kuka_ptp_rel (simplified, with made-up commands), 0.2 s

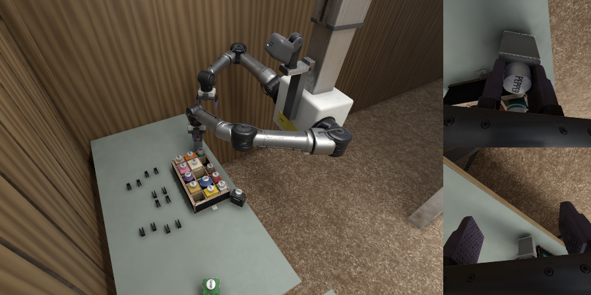R joints -34 100 33 124 97 -84 -19, 379 -419 173, 0 0 -100, -85 52 0, 94. L joints 89 -22 -99 51 95 -83 -37, 502 -234 99, 0 0 -100, -94 33 0, 30. Torso joints 242. Camera 727 715 961, -26 -67 -70, -93 36 0

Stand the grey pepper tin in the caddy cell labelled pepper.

R: PTP_REL {A1 0.04, A2 -0.09, A3 -0.02, A4 0.08, A5 -0.03, A6 -0.08, A7 0.03}
L: PTP_REL {A1 3.28, A2 0.55, A3 3.07, A4 0.89, A5 1.12, A6 -3.29, A7 2.38}
L: GRIP(0.0)
